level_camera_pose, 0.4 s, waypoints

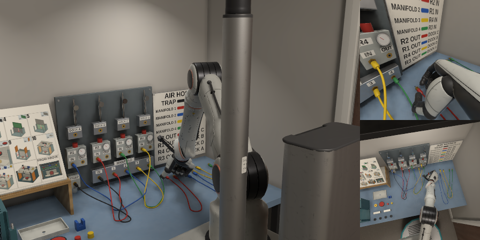R -69 669 1589, -51 82 27, 46 0 89, 13, tips 24 43 155, 24 91 157, 9 62 105, -14 57 94, -30 56 84. Base. Camera 689, 0 25 97, 100 1 0
R483667647449582527546500589013t500500500i500500500m500500500r500500500l500500500 B500500500

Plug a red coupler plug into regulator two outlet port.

R483670648449582527546500589013
